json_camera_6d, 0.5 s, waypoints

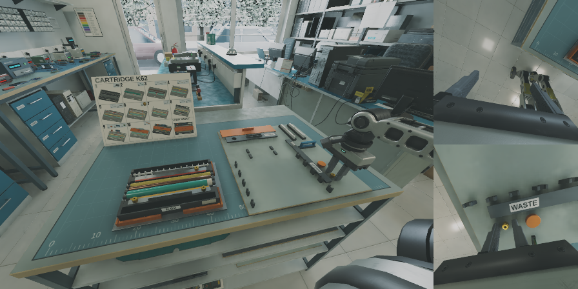R 411 101 536, 0 80 60, -20 -59 78, 27. L -478 158 135, 0 80 60, 91 -25 34, 110. Base. Head -25 37. Camera 427, 0 -80 -60
{"right": {"position": [0.411, 0.101, 0.536], "rotation": [-0.979, 0.122, -0.162, -0.203, -0.591, 0.780], "gripper": 0.027}, "left": {"position": [-0.478, 0.158, 0.135], "rotation": [-0.424, -0.544, 0.724, 0.906, -0.255, 0.339], "gripper": 0.110}, "base": [0.000, 0.000, 0.000], "head": [-0.437, 0.644]}

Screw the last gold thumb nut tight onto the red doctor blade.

{"right": {"position": [0.409, 0.087, 0.525], "rotation": [-0.979, 0.122, -0.162, -0.203, -0.591, 0.780], "gripper": 0.000}, "left": {"position": [-0.478, 0.157, 0.135], "rotation": [-0.424, -0.544, 0.724, 0.906, -0.255, 0.339], "gripper": 0.110}, "base": [0.000, 0.000, 0.000], "head": [-0.437, 0.644]}
